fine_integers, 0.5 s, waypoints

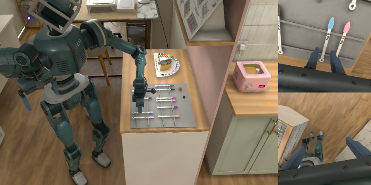R 375 -300 506, 0 0 -100, 0 -100 0, 110. L 391 234 50, 0 1 -100, 70 -71 0, 30. Base. Camera 1137 -554 1191, -51 53 -68, 73 68 -1
37500,-30026,50620,-31408,-9,1,11000,39087,23410,5002,-29017,-11929,-48,2993,0,0,0

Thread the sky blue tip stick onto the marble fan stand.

37505,-30036,50613,-31404,-7,4,11000,39043,23420,2688,-29049,-11945,62,1993,-15,0,-1
